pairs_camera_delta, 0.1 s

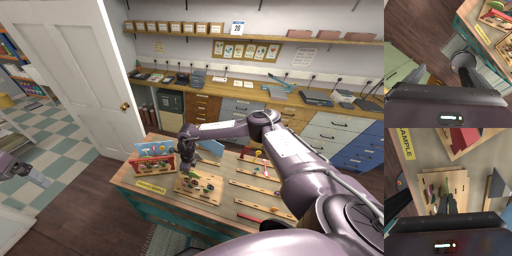R -23 242 734, 0 75 66, 29 -63 72, 2. L -450 164 331, -1 74 67, 93 -25 28, 110. Base. Head -22 42. Camera 776, 1 -75 -67

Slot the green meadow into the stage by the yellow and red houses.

R: position x=+0 y=+0 z=+0 rotation rx=+0.1 ry=+0.4 rz=+0.3 grip=-2 | L: position x=+0 y=+0 z=+0 | base forward=+0 left=+0 turn_left=+0.0
